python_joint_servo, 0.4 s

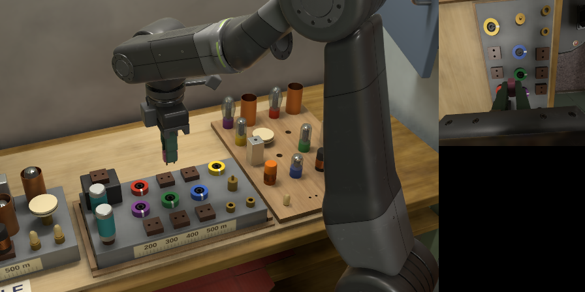R joints -26 25 87 0 68 123, 495 143 958, 0 -1 -100, -99 12 0, 12. Torso joints 375. Base. Camera -268 468 1575, 70 -40 -59, -49 -87 1
arm.servo_j([-0.462, 0.445, 1.517, -0.004, 1.185, 2.154])
arm.gripper.move(0.012)
torso.move(0.375)
base.move(0.000, 0.000, 0.000)

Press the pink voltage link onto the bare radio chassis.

arm.servo_j([-0.580, 0.578, 1.280, 0.001, 1.285, 2.271])
arm.gripper.move(0.000)
